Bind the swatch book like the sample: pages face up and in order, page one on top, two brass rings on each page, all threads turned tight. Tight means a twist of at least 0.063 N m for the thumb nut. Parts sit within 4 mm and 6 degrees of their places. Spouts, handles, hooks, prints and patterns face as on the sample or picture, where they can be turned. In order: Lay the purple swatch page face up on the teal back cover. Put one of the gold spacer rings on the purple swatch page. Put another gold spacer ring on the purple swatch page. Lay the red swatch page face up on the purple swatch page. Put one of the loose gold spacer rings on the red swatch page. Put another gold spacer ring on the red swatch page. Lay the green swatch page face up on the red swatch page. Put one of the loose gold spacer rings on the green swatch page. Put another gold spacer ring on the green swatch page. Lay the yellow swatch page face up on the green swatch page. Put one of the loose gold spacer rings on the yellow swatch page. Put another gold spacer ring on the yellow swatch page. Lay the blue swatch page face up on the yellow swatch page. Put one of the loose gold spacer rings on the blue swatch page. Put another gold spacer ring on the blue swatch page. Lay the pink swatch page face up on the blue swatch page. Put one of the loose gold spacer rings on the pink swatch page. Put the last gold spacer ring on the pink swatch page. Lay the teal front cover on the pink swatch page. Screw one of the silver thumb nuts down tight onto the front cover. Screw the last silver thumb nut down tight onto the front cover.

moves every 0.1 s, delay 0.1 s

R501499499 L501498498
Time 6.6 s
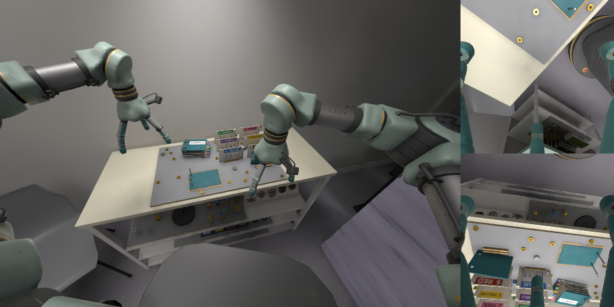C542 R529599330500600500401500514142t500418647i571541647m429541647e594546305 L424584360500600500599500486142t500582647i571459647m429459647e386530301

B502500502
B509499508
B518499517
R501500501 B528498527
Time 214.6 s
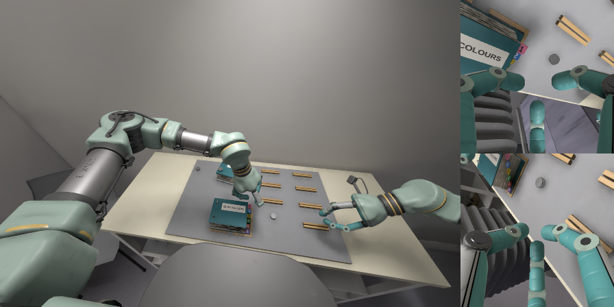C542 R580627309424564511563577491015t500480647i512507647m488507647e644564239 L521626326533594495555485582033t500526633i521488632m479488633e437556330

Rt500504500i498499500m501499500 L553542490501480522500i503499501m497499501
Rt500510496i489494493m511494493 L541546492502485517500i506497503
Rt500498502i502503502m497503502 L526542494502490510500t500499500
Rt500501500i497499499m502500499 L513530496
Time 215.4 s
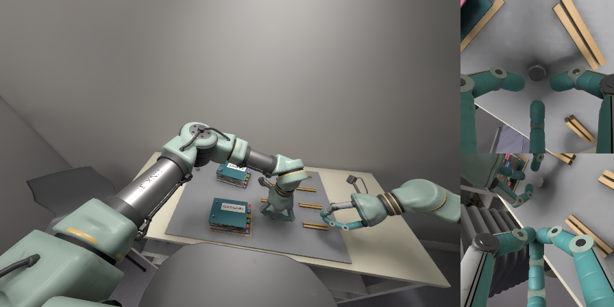C542 R579626309424564511564577491001t500489645i507503645m493503645e643564240 L544646323500600500531500595031t500524632i520488632m480489632e478563324

Rt500514493i482490487m518490487
Rt500498502i503503502m497503502
Rt500497501i501501500m499501500
Rt500498502i504503502m496503502
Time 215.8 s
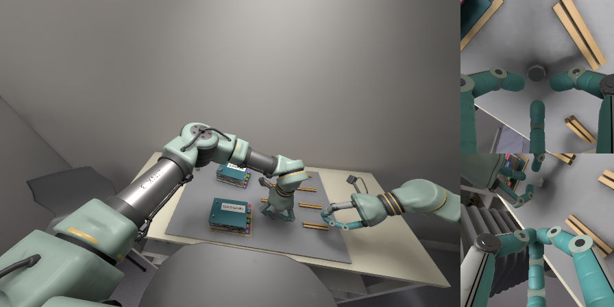C542 R579627310424564511563577491000t500491645i507503645m493503645e643564240 L544647323499600500531500595031t500524632i520488632m480489632e478563324

Rt500499501 L497498499
R498498500i502501501m498501501
Rm500501500
hold
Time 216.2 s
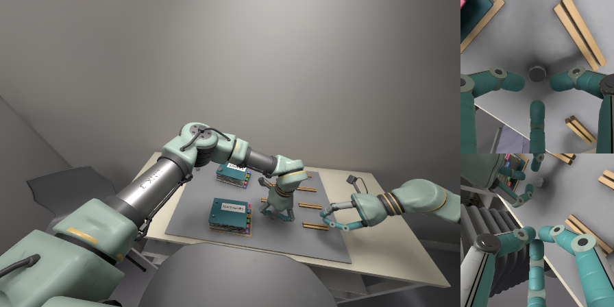C542 R579627310424564511563577491005t500489646i509505646m491505646e643564240 L543647323500600500531500595031t500524632i520488632m480489632e477563324

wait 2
L499503499
L499508499500500499500
L498515499
L498519500
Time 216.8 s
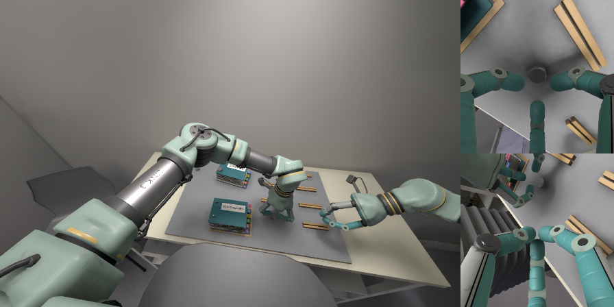C542 R579626310424564511563577491005t500489647i509505646m491505646e643564240 L543647323500600500531500595031t500524632i520488632m480489632e477563324

L498519500
L499515499t500495500i496502500m503502500
L499510498t500494500m504502500
L499505499i496502500
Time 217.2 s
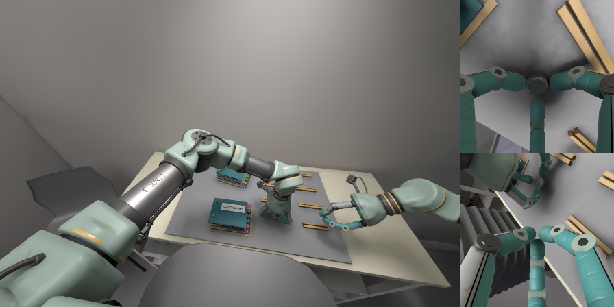C542 R579626310424564511563577491005t500489647i509505646m491505646e643564240 L543653323500600500531500595030t500523632i520489633m480489632e477568324

Lt500496500i496502500m504502500
Lt500502500i496502500m504502500
Li496503500m504502500
Lt500500499i498501498m502501498
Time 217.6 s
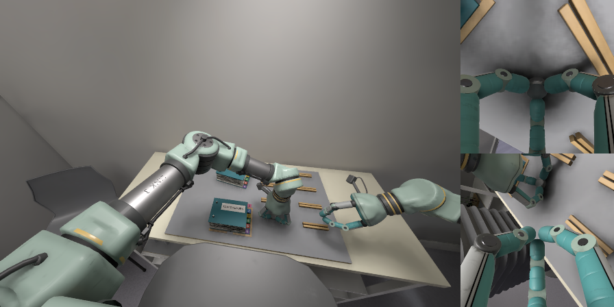C542 R579626310424564511563577491005t500489647i509505646m491505646e643564240 L543655323500600500531500595021t500517632i516491633m484491632e478569324

Lt500496499i496502497m504502497
L499498499500499500500
L498492499500495500500
R497499499 L496483498500488500500i496502498m504502498
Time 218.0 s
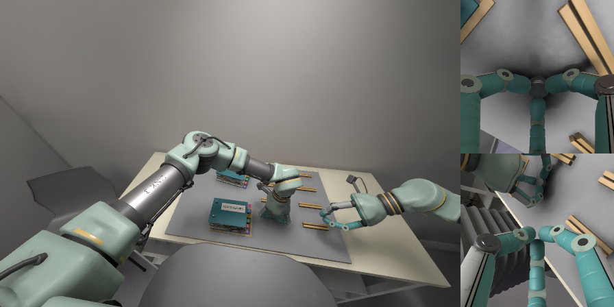C542 R579626310424564511563577491005t500489647i509505646m491505646e643564240 L543655323500600500531500595019t500518632i515492632m485492632e478569324

R490499500 L489471498500477500500
R479499501e498499511 L480462497500466500500
R461499504 L468459496500457500500
R444500506 L456461494500452500500
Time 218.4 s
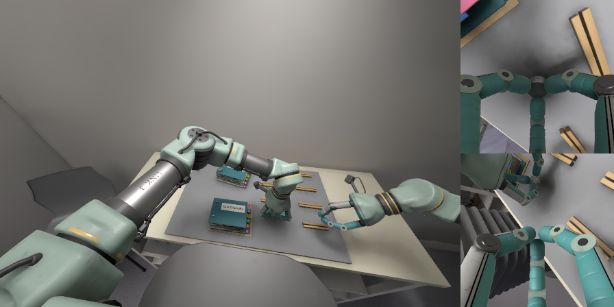C542 R577627310424564511563577491005t500489647i509505646m491505646e643564241 L541648323500600500512500599019t500518632i515492632m485492632e474565325

R431500509 L446467493500450500500
R425501509 L438473492500450500500
R422500510e481504553 L434479491500450500500
R422500510 L431483491499451500500
